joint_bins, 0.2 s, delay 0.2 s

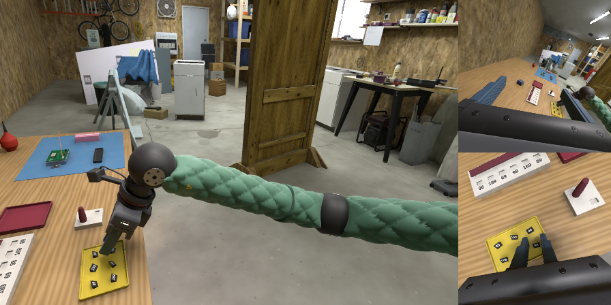R joints 65 -11 -62 83 -127 87 10, 698 445 28, 17 47 -87, 94 -34 0, 24. L joints 155 14 93 132 -75 -104 44, 359 731 300, 100 2 -7, 3 -99 14, 110. Torso joints 513. Camera 209 459 443, 78 -48 -41, -51 -86 5

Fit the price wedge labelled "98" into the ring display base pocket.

128 128 128 128 128 127 128 55 128 128 128 128 128 128 128 255 128
